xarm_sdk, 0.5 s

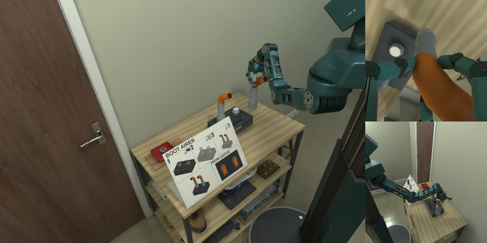R 282 -542 285, 0 -1 -100, -78 62 -1, 35, tips 0 -25 150, 23 13 151, -22 13 151. Base. Camera 354 750 1009, 25 -75 -61, -97 -23 -11
arm.set_servo_cartesian([282.1, -542.3, 284.9, -179.6, -0.1, -128.4])
arm.set_gripper_position(202)
arm.move_thumb(0.0, -25.3, 150.3)
arm.move_index(22.9, 13.2, 150.8)
arm.move_middle(-22.4, 13.0, 150.9)
base.move(0.0, 0.0, 0.0)

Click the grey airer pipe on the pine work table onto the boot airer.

arm.set_servo_cartesian([378.2, -512.9, 305.8, -178.8, -0.1, -129.5])
arm.set_gripper_position(118)
arm.move_thumb(0.0, 2.8, 134.4)
arm.move_index(-13.9, -7.7, 124.0)
arm.move_middle(14.3, -8.9, 123.2)
